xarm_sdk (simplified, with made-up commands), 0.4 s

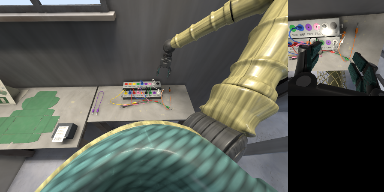R 579 -503 267, -6 8 -99, -76 -65 -1, 80. Base. Head -30 54. Camera 113 -38 835, 50 -29 -81, -51 -86 0
arm.set_servo_cartesian([578.7, -502.6, 267.0, -179.4, 5.7, -49.2])
arm.set_gripper_position(609)
base.move(0.0, 0.0, 0.0)
head.move(-30.5, 54.4)

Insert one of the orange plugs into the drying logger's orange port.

arm.set_servo_cartesian([569.5, -519.8, 273.7, -179.5, 11.4, -65.6])
head.move(-30.3, 54.3)
